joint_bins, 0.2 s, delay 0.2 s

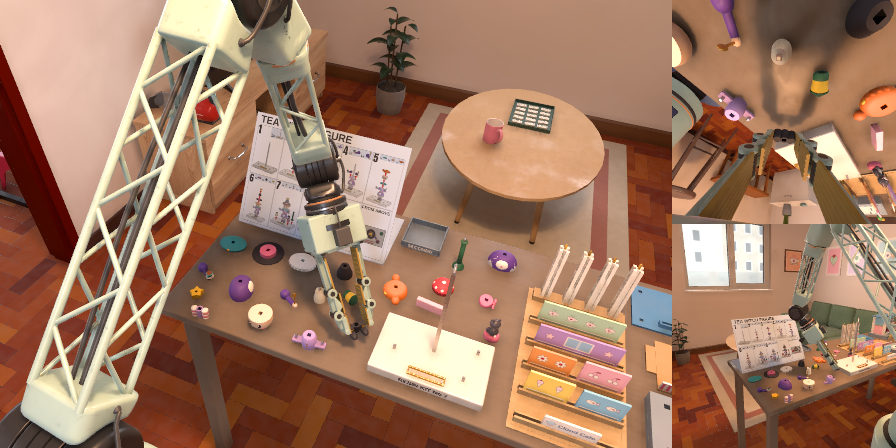R joints 5 39 120 -38 52 -22, 554 -209 65, -39 -45 -80, 75 -66 0, 42. Torso joints 13. Camera -125 -415 956, 70 27 -66, 38 -92 3

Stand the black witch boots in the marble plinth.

137 122 112 142 150 121 52 128
